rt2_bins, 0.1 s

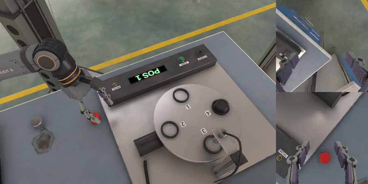R 473 -339 95, 46 -6 -88, -12 -99 1, 62. L 640 216 187, 0 0 -100, 0 100 0, 106. Camera 708 -563 664, -23 48 -85, 93 37 -4

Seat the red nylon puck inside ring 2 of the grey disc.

0 124 129 125 128 129 129 107 128 128 128 128 128 128 0
